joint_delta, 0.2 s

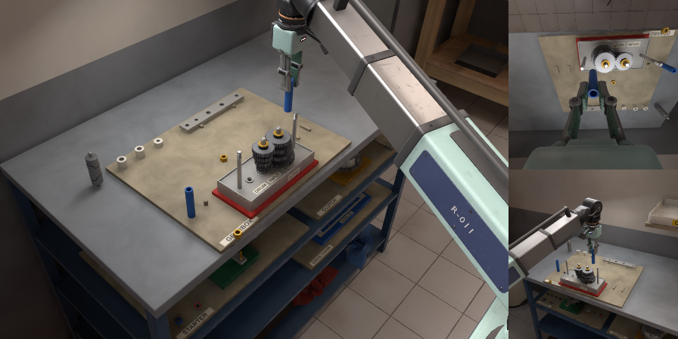R joints 18 107 130 130 1 -107 -19, 706 -210 251, 0 1 -100, -2 100 1, 17. Torso joints 614. Base. Camera 125 540 826, 50 -55 -66, -73 -68 1

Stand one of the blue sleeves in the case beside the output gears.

R520495501501497505479491 B500500500
